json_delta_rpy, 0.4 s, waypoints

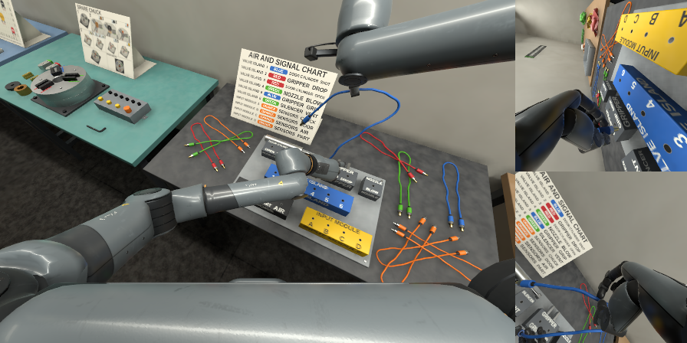R 574 -251 388, -12 -32 -94, 93 -36 0, 0, tips 17 36 108, 24 53 110, 6 45 64, -14 43 56. L 509 -235 119, 63 -27 -73, 33 94 -6, 7, tips 15 -33 124, 24 -57 124, 6 -54 123, -15 -78 121. Base. Head 0 57. Camera 120 -1 713, 54 0 -84, 0 -100 0

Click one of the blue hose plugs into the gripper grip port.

{"right": {"position": {"x": 28.9, "y": -61.3, "z": -12.0}, "rotation": {"roll": -0.1, "pitch": -0.3, "yaw": 0.0}, "thumb": {"thumb_x": 0.9, "thumb_y": 6.6, "thumb_z": -3.1}, "index": {"index_x": -0.5, "index_y": -6.8, "index_z": -4.5}, "middle": {"middle_x": 0.0, "middle_y": 0.1, "middle_z": 0.0}, "ring": {"ring_x": 0.2, "ring_y": -0.8, "ring_z": 0.7}}, "left": {"position": {"x": 21.6, "y": -50.7, "z": -14.2}, "rotation": {"roll": -1.1, "pitch": -2.3, "yaw": 6.4}, "grip": 0.00, "thumb": {"thumb_x": 3.6, "thumb_y": -21.0, "thumb_z": -6.6}, "index": {"index_x": -0.8, "index_y": 10.6, "index_z": -3.9}, "middle": {"middle_x": 0.0, "middle_y": 10.5, "middle_z": -6.1}}}
